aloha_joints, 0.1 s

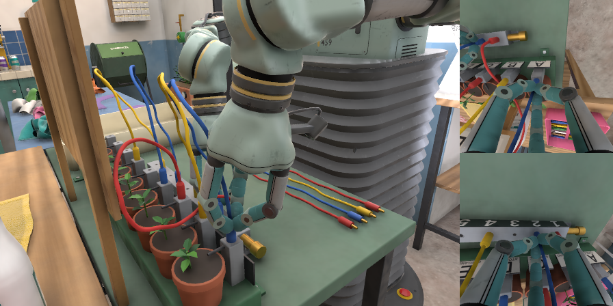R joints 81 -6 -91 55 -121 85 150, 575 125 62, 10 20 -97, 39 89 22, 1, tips 0 -5 145, 10 4 146, -10 5 146. L joints 91 35 -96 56 -104 91 107, 648 285 131, 11 -20 -97, -40 89 -23, 1, tips 0 5 145, 9 -4 146, -9 -4 146. Torso joints 331. Base. Camera 826 552 348, -51 -77 -38, -82 57 -5
[1.590, 0.614, -1.684, 0.976, -1.814, 1.584, 1.865, 0.01, 0.000, 0.005, 0.145, 0.009, -0.004, 0.146, -0.009, -0.004, 0.146, 1.419, -0.102, -1.594, 0.963, -2.110, 1.490, 2.618, 0.01, 0.000, -0.005, 0.145, 0.010, 0.004, 0.146, -0.010, 0.005, 0.146, 0.331, 0.000, 0.000, 0.000]

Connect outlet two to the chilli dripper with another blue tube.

[1.572, 0.592, -1.697, 0.938, -1.812, 1.592, 1.843, 0.00, 0.000, 0.003, 0.144, 0.000, 0.000, 0.143, 0.000, 0.000, 0.142, 1.403, -0.120, -1.607, 0.918, -2.103, 1.495, 2.592, 0.00, 0.000, -0.003, 0.144, 0.000, 0.000, 0.143, 0.000, 0.000, 0.143, 0.330, 0.000, 0.000, 0.000]
